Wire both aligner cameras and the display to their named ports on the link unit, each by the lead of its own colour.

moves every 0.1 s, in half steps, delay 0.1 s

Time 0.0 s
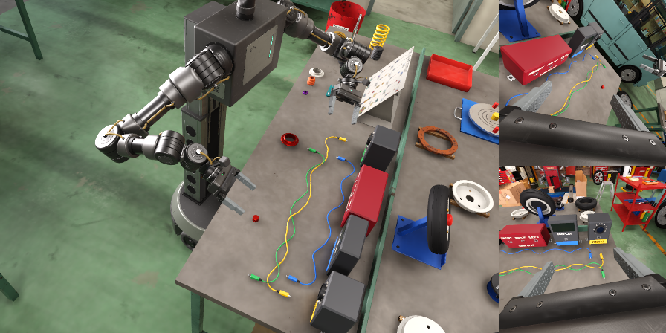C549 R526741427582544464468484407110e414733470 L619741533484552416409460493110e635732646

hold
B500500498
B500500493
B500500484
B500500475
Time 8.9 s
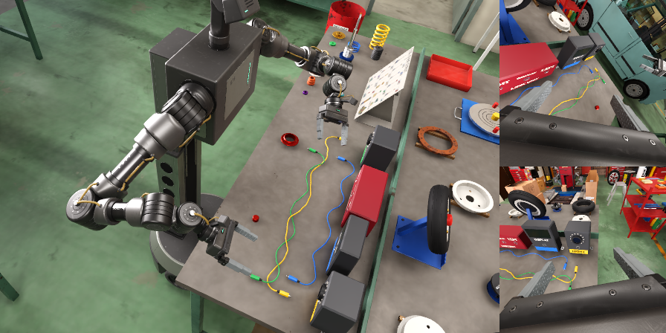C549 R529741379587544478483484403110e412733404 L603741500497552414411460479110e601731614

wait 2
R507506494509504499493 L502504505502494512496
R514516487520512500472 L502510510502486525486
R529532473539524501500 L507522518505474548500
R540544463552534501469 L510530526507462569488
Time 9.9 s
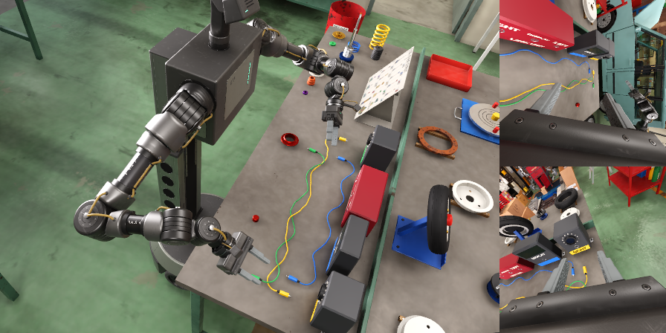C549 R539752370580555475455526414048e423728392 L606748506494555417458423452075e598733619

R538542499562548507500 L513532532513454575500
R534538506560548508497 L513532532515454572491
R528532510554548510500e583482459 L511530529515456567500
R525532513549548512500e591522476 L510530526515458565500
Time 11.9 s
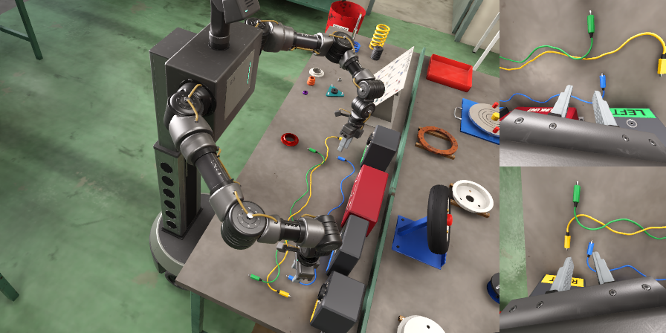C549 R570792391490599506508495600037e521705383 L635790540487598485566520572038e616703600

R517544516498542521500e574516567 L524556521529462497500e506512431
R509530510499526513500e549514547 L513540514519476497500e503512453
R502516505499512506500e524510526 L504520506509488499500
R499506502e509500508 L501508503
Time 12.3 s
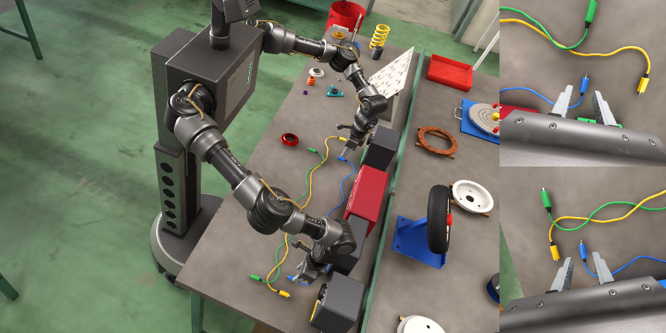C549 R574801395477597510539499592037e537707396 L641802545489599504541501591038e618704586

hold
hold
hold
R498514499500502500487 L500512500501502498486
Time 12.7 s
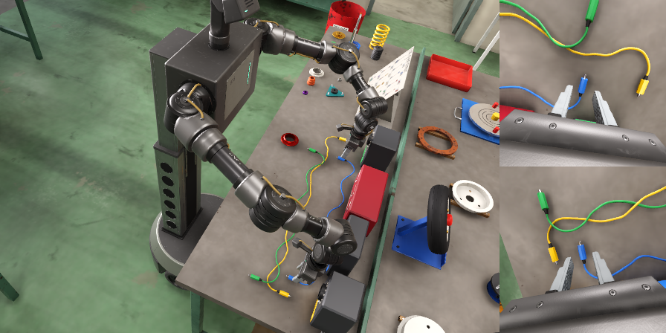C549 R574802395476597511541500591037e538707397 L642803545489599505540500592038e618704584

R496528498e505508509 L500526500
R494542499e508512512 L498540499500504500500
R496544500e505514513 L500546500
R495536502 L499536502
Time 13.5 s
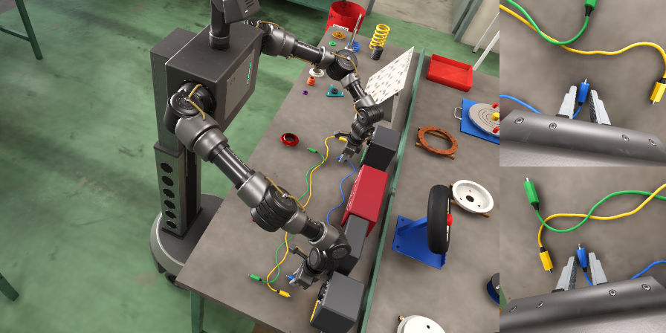C549 R573812395476597511541500591024e539711400 L642813545489599505542500591024e616711581

R502500501500502500476 L500500500500500500476
hold
hold
hold
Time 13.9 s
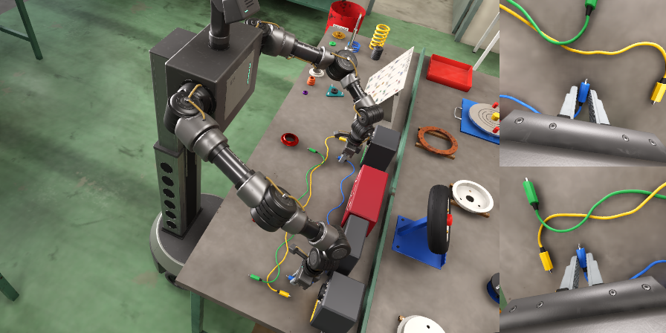C549 R573812395476597511542500591014e540712400 L642813545489599505542500591015e616711581

hold
hold
R500484504500494496500 L496482494496504498500
R502466510500486489500 L488462486492508494500
R507438520501474477500 L479434469480516487500
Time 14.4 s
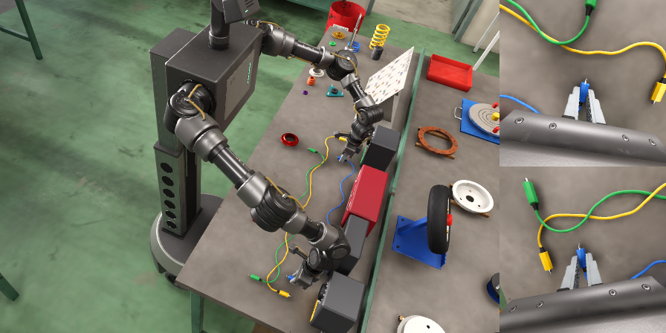C549 R573812396477597511541500591013e539711399 L641812545489599504542501591013e616710582

R508420532502460464500 L467414451467526481500
R513414540498448454500 L460408437457534473500
R514422548496440448500e410464435 L454418426451540466500e487474597
R519436552490434448500 L452436420455550459500
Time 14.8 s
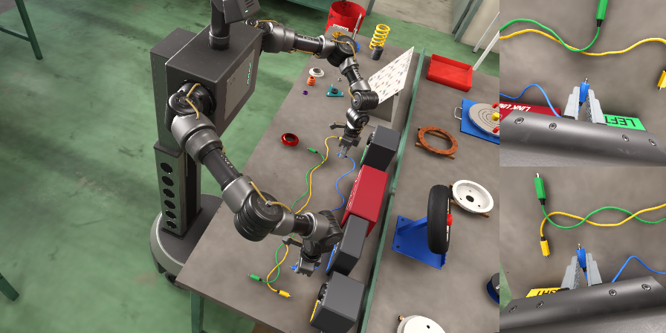C549 R575798401496600507516494598013e525700384 L636797536501599486557511582013e616703598

R518452549483434449500 L453454423465558454500
R519464547477430453500 L461468429481566448500
R517476542469428461500 L470482439496570444500
R517486536461424468500 L477494447508572440500
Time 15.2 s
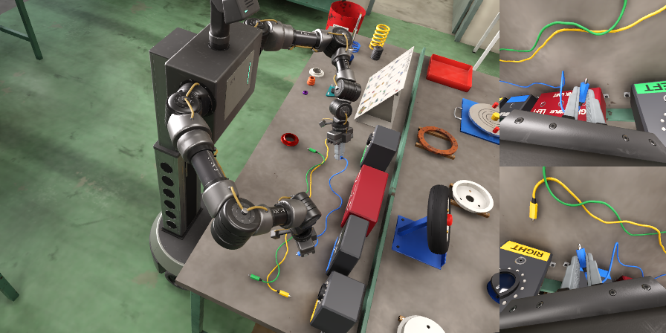C549 R579787411530596502469507595013e512697376 L627786521520589459586504551013e614702608

R517492531456424475500e504502502 L483502453520572439500e510506456
R514500528453426484500 L486506461528570440500e514498443
R515504526448426489500 L487508464534570441500e514494432
R514510523446426494500 L491512466540572443500
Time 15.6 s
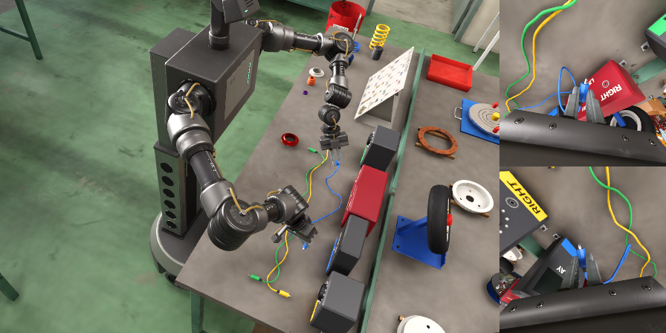C549 R582785417547588496431540561013e512697376 L623786512534583455593463502013e616704600

R513512521444428498500 L493514466545570445500
R514516519443428501500 L495516467547568446500
R514518517440428502500e545502526 L495514467549568447500e503486401
R515520515439430504500 L496516468552566450500e500482393
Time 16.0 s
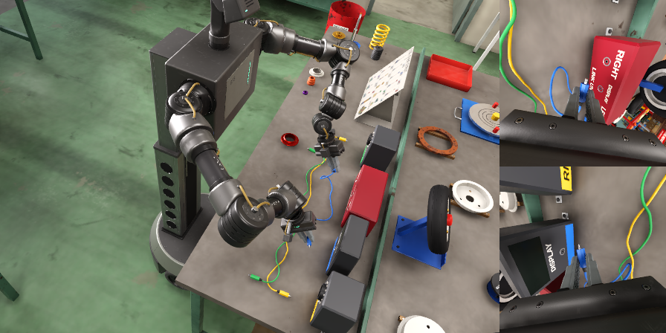C549 R585787422554584489416554502013e519699380 L622788505545580460560440447013e618703584

R517518516439432506500 L496516468554566451500e493478386
R520520515439434511500 L499518467556564452500
R523522512439434511500 L504518465557562453500e476502394
R529526508441438511500e541518535 L510522463555558458500e474514415
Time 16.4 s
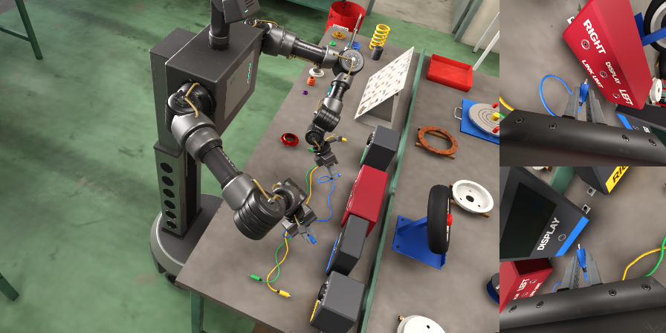C549 R588791425557580481427539443013e529699387 L621792498554577466508455411013e617699563

R533528503448446510500e525530528 L515524465550550465500e476522435
R534526502461460509500e514532519 L520520469540540474500e481522459
R532518496473472508500e513520516 L521516476528528480500e484516471
R526510496485484504500 L518510484516514489500e493510486
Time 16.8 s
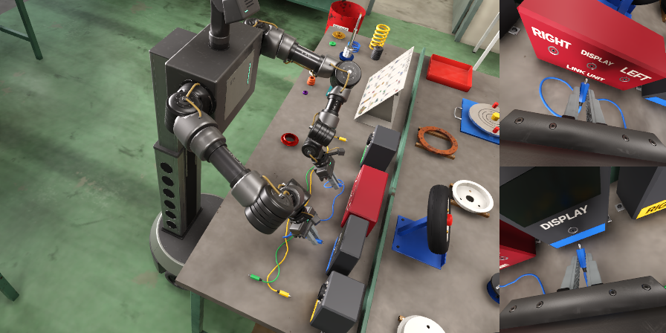C549 R595797426560576475454507412013e535703393 L624796491562573471467492406013e612703549

R517504496493494501500 L512506492506506496500e498508499
Le499506506
L502500501
hold
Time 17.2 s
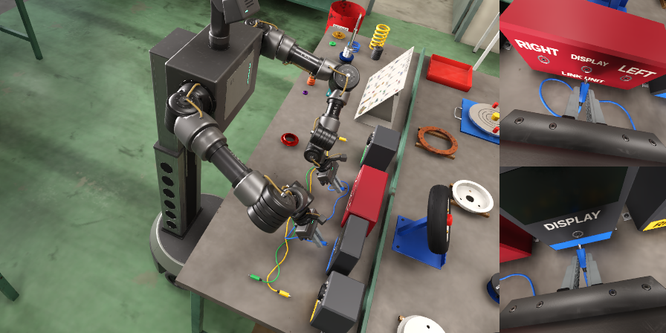C549 R598798425561575473460500408013e537704395 L627798489564572472460500408013e612704547

hold
R500502500504498511500 L500500500507500514500
R503502499510498522500 L500504500515500530500
R507502499515500535500 L504504500521500548500
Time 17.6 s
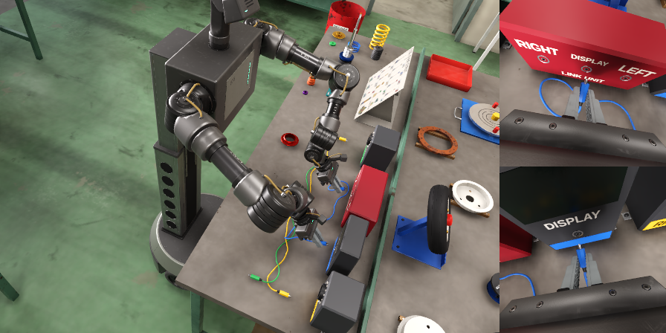C549 R598798425559576474460500408013e537704395 L627798489562574473460500408013e612704548

R507502499518502540500 L504506500526500557500
R507502499517502542500 L504502500526500557500
R505500498516500538500 L503502499524500552500
R503498497514500528500 L501500498518500540500
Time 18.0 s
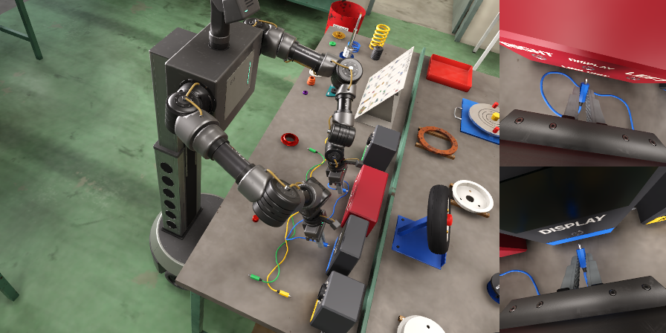C549 R599799425538591483460499408013e540699397 L628799489532594487460501408013e613699548

R503498499509500519500 L500500496510500528500
R505500498 L504500495505500513500
R512500497 L511500496
R514500493 L515500496
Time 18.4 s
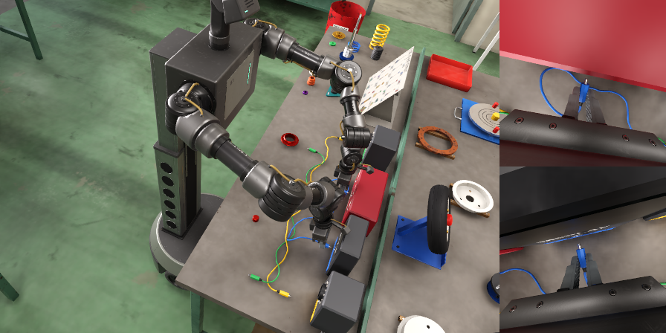C549 R601799424524597490460500408013e543698400 L628799488512599495460500408013e611699543

R514500493 L516500494
R513500495 L514500493
R516500494 L514500493
R518500495 L516500494
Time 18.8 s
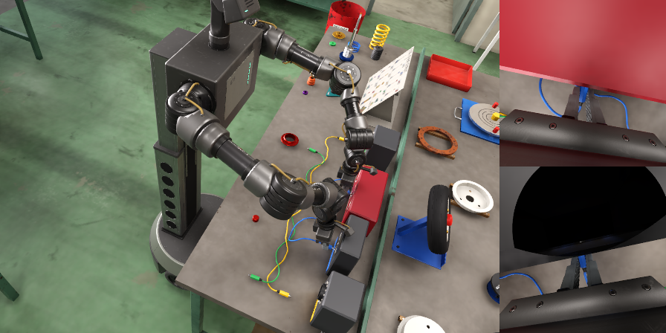C549 R603799423524597490460500408013e544698401 L631799487511599495460500408013e610699541

R518498493 L518500493
R522500490 L522500490
R526500490 L525500487
R529500489 L530500487
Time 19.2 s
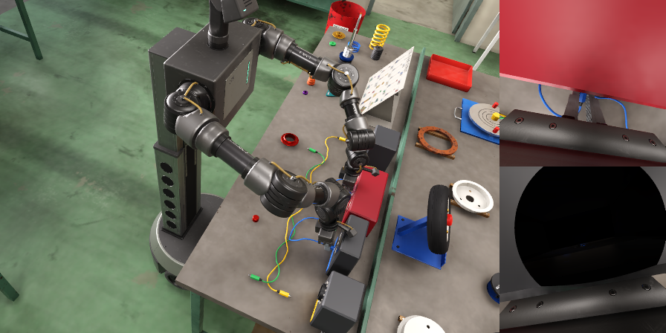C549 R605799422522597490460500408013e545698403 L633799486511599496460501408013e609700539

R529500489 L528500486
R529500489 L530500487
hold
hold
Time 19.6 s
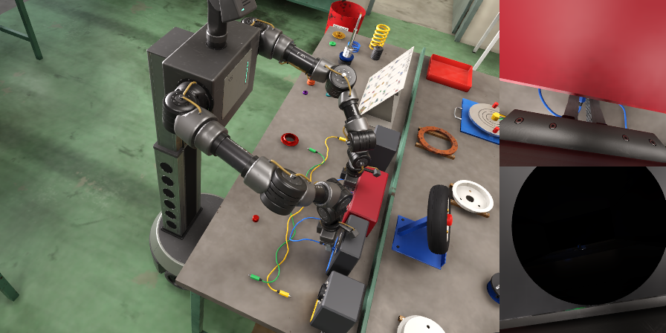C549 R606799422522597490461499408013e546699404 L633799486510599497460501408013e607701537

R518500493 L519500491
R508500497 L509500495
R503500499 L501500498
R497500501 L496500500
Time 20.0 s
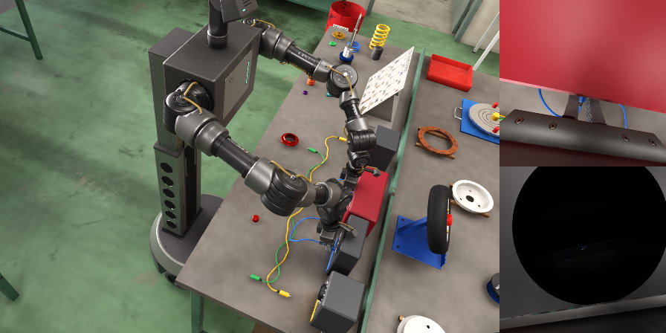C549 R606799422522597490460499408013e546699403 L634799486510599496460501408013e608700538

R497500503 L495498502
hold
hold
L497498501 B500500500
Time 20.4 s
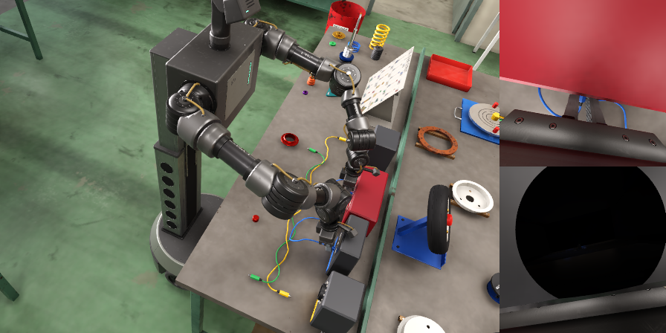C549 R606799422524597489460500408013e545698402 L634799486512599495460500408013e610699540

hold
hold
R497498501
hold
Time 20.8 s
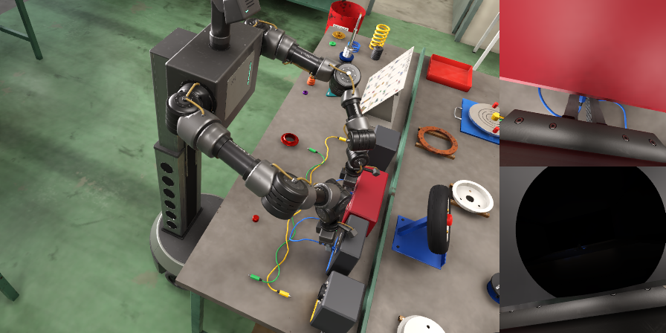C549 R606799422524597489460500408013e545698402 L634799486512599495460500408013e610699540

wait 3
R497498501500500500513 L499498502500500500513
hold
hold
R497498501
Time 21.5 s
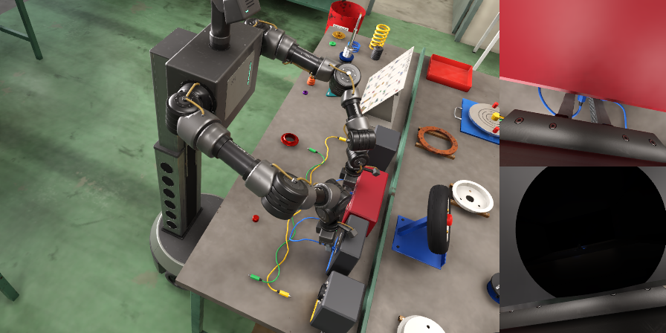C549 R606799422524597489460500408020e545698402 L633799486512599495460500408026e610699540

R500500500500500500503 L500500500500500500504
R497494501 L497490501
R494480504500500500506 L492474503500500500507
R484456506 L488442512
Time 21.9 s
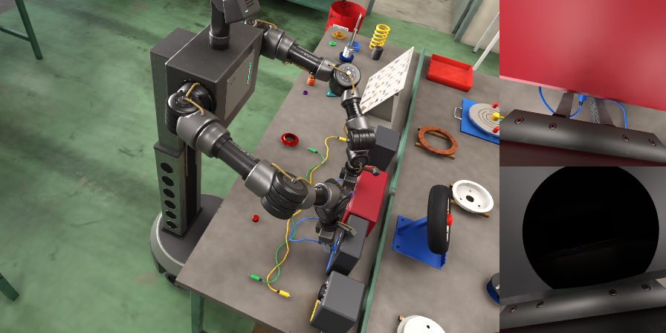C549 R605798422524597489460500408029e545698402 L633798486512599495460500408030e610699540

R475430507 L480410526499500497500
R462416503499500497500 L488406554498498490500
R448416499498498495500 L501434588499498482500
R441434481496498489500 L526474611498498475500
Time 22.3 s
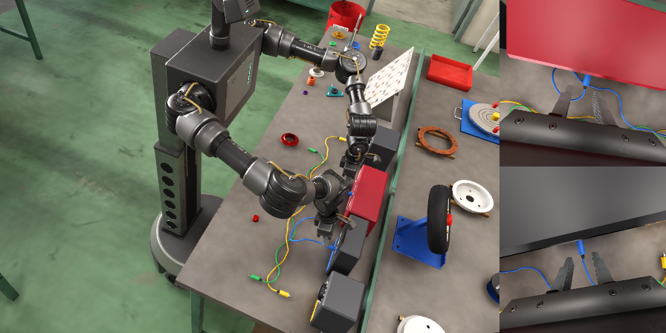C549 R601786423525596489460500408035e542690397 L631784491515599494460501408037e614688549

R439458454495498482503 L549504619497498471500e524492606
R442484432492498477500 L558522619497498471500e518506606
R447500421491498475500 L557526616495498472500e508510612
R447512421491498475500e393520434 L545524617492498473500
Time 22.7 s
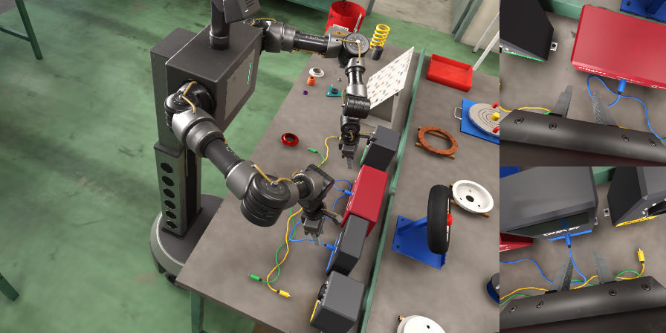C549 R589777415536592486462501408038e527685384 L638782514533594493462507408037e619685571

R444522423491498476500 L535524626491498475500
R444526432491498476500 L522518627489500476500
R442536438490498478500 L510520628488500477500e465540668
R439546439490498478500 L501522629485500478500e441550683
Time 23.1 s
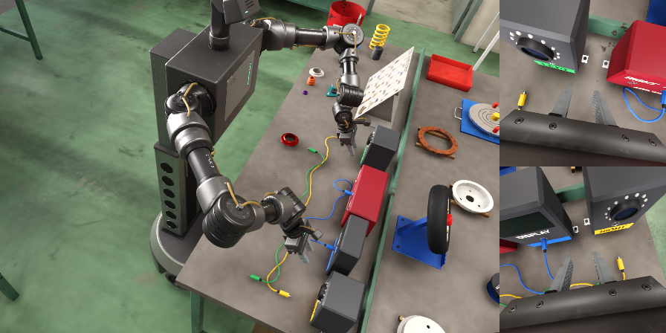C549 R579780400551584481463501407038e505690373 L646787538549586488464508407037e618689597

R439552443492498479500 L497524627485500480500e420550681
R443558449493498482500 L494532624484500482500e405552666
R452560455492498483500 L495540613486500483500e407550630
R461560464493498486500 L498546595489500484500
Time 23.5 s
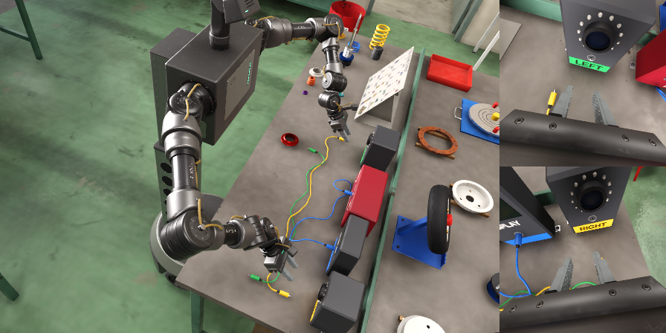C549 R567790389562575477464501407038e483701368 L645792563560577481466503406037e604699631

R474554474496498489500 L501546568492502488500e451538548
R487540484 L501536538495502491500e469532526
R496526494499500497500 L500524520495502496500
R500508500 L500510504
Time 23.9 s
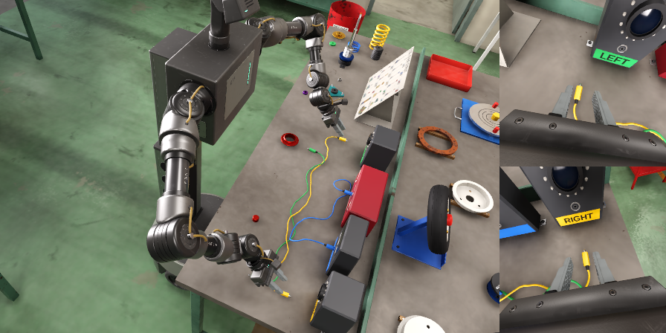C549 R561801383567570475465500406038e476708369 L645800579567571477466501406037e592706644

L501506503498500499500
L498502499
hold
hold
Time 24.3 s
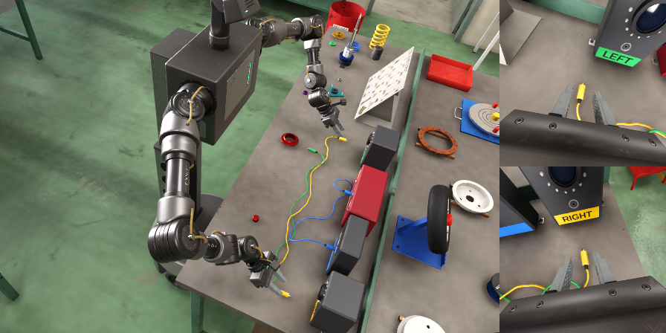C549 R561802383567570475465500406038e476709369 L645802580567570475466500406037e591708644

hold
R500502500500500500486 L501502498500500500487
R504512500 L505512498500502500500
R510526498501502498500 L511526496
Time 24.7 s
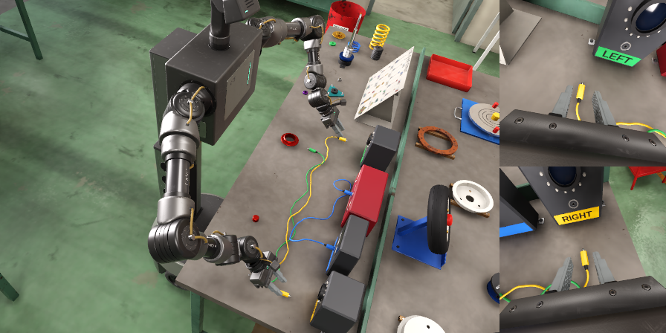C549 R561802383567570475465500406033e476709369 L645802579567570475465500406037e591708644

R515538496 L516538494500502500500
R516544494 L517544492500502500500
R513534495 L511536496
R505522498 L504522500
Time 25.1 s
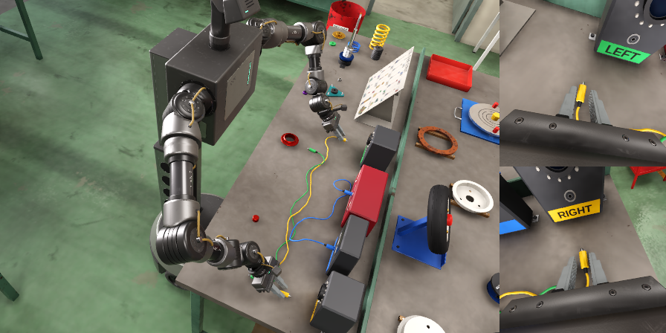C549 R564810382567569474464500407024e480713371 L648810578567570474464500407024e594712641

hold
hold
hold
R500502500500500500476 L500502500502500501476
hold
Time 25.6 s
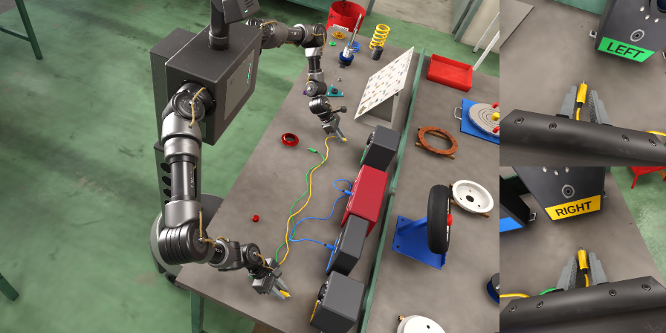C549 R564811382568569474464500407024e482715371 L648811578567570474464500407024e594714639

hold
L501502503500500500500
hold
hold
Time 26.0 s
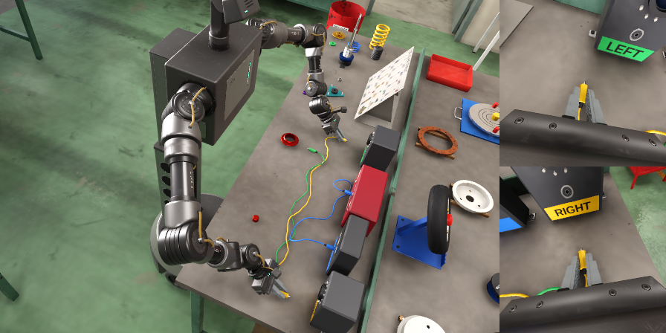C549 R564811381568569474464500407013e482715371 L648811578567570474464500407013e594714639

hold
R501496503 L498488495
R503488503 L495468482501500503500
R504472500 L490436458500502504500
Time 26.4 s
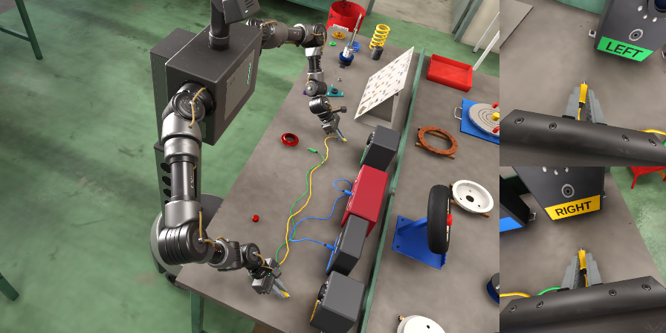C549 R564811382568569474464500407013e482715371 L647810577567570474464500407013e594713639

R505462498 L480414435499502506500e516454498
R505456498499500497500 L471408411499502508500
R508456497500502496500 L467420399501502509500
R512456497 L465436385501504509500
